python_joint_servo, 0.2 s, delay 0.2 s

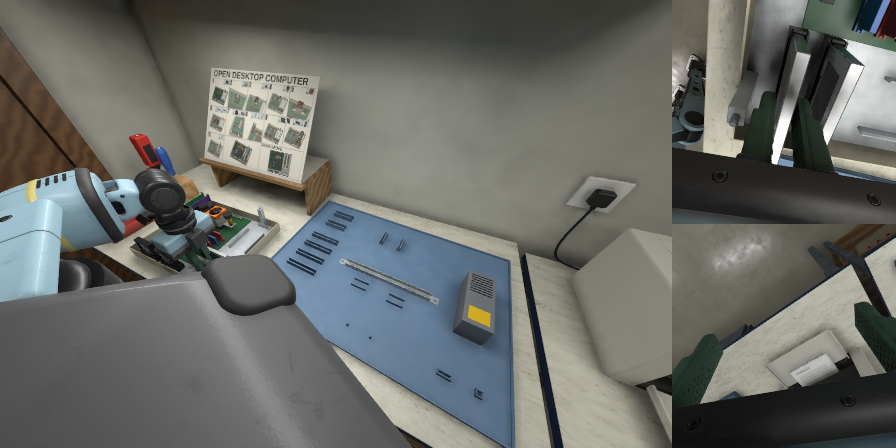R joints 27 116 39 114 -49 108 -140, 331 -374 400, 0 0 -100, 0 100 0, 110. L joints 122 133 -102 130 82 -83 -68, 166 554 66, 0 -1 -100, 91 41 0, 15. Torso joints 379. Base. Head 49 41. Camera 180 63 509, 49 56 -66, 75 -66 0
right.servo_j([0.474, 2.032, 0.678, 1.984, -0.858, 1.886, -2.438])
right.gripper.move(0.110)
left.servo_j([2.128, 2.327, -1.787, 2.276, 1.436, -1.457, -1.194])
left.gripper.move(0.015)
torso.move(0.379)
base.move(0.000, 0.000, 0.000)
head.move(0.851, 0.721)

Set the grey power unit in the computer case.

right.servo_j([0.474, 2.034, 0.679, 1.981, -0.857, 1.887, -2.439])
left.servo_j([2.128, 2.262, -1.608, 2.352, 1.555, -1.591, -0.987])
torso.move(0.378)
head.move(0.850, 0.721)
